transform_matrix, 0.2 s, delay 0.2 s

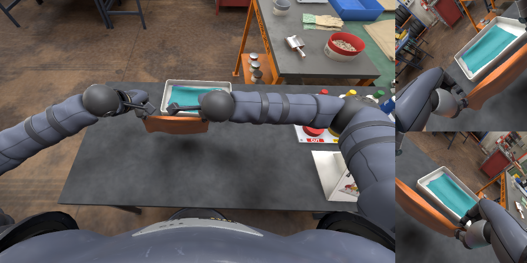R 458 -22 1007, 0 0 -100, 100 6 0, 0, tips 15 39 123, 17 54 125, 6 45 63, -10 43 56, -22 42 51. L 470 181 1007, 0 0 -100, -98 19 0, 0, tips 15 -38 123, 17 -53 124, 7 -45 63, -10 -43 56, -22 -42 51. Base. Head 0 60. Camera 117 0 1504, 50 0 -87, 0 -100 0
right matrix: -0.062 0.998 0.000 0.458 0.998 0.062 0.001 -0.022 0.001 0.000 -1.000 1.007; gripper: 0.000; thumb: 0.015 0.039 0.123; index: 0.017 0.054 0.125; middle: 0.006 0.045 0.063; ring: -0.010 0.043 0.056; little: -0.022 0.042 0.051
left matrix: -0.191 -0.982 0.000 0.470 -0.982 0.191 0.002 0.181 -0.002 0.000 -1.000 1.007; gripper: 0.000; thumb: 0.015 -0.038 0.123; index: 0.017 -0.053 0.124; middle: 0.007 -0.045 0.063; ring: -0.010 -0.043 0.056; little: -0.022 -0.042 0.051
base: 0.000 0.000 0.000
head: -0.001 1.049

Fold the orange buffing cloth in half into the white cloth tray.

right matrix: -0.062 0.998 0.001 0.473 0.998 0.062 0.001 -0.062 0.001 0.001 -1.000 1.007; thumb: 0.018 0.064 0.112; index: 0.021 0.029 0.112; middle: 0.006 0.044 0.064; little: -0.021 0.042 0.051
left matrix: -0.184 -0.983 0.000 0.485 -0.983 0.184 0.002 0.142 -0.002 0.000 -1.000 1.007; thumb: 0.018 -0.063 0.112; index: 0.022 -0.029 0.112; little: -0.022 -0.042 0.052
head: -0.001 1.047
